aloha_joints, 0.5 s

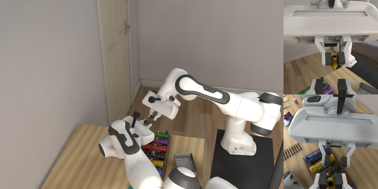R joints -53 -70 65 131 106 81 104, 489 30 290, 34 67 -65, 89 -45 0, 11. L joints 122 -56 -94 117 38 70 -109, 513 58 264, -53 -85 2, -85 53 -1, 20. Camera 169 1211 1248, 25 -79 -56, -96 -30 -2
[2.131, -0.977, -1.632, 2.047, 0.656, 1.217, -1.911, 0.25, -0.933, -1.221, 1.129, 2.281, 1.843, 1.406, 1.822, 0.13]

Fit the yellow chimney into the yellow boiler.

[2.039, -0.983, -1.644, 2.036, 0.615, 1.317, -1.900, 0.25, -0.941, -1.157, 1.274, 2.340, 1.932, 1.547, 1.469, 0.00]
